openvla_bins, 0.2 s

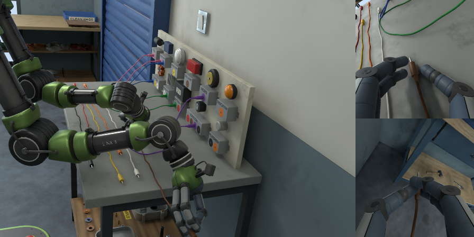R 35 246 816, 10 84 -53, -65 -35 -67, 0, tips 0 -3 142, 12 1 144, -12 14 148. L -173 5 1366, -28 19 94, 87 45 17, 20, tips 0 19 145, 12 -18 147, -12 -18 147. Base. Camera 580, 9 -91 -39

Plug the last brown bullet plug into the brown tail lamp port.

128 128 128 128 128 128 0 128 128 128 128 128 128 128 128 128 128 129 128 128 128 128 40 128 128 128 128 128 128 128 128 128 128 128 128
